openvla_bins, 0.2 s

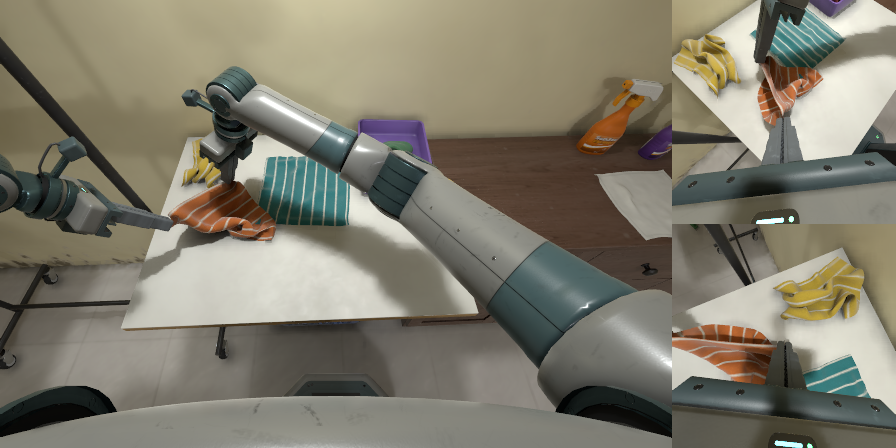R -268 -117 734, -35 42 84, 47 -69 55, 2. L -354 -1 607, 39 21 90, 78 44 -44, 2. Base. Head 0 56. Camera 1446, 0 -56 -83

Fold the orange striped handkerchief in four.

136 126 118 126 123 128 0 140 125 115 139 148 133 0 128 128 128 128 128
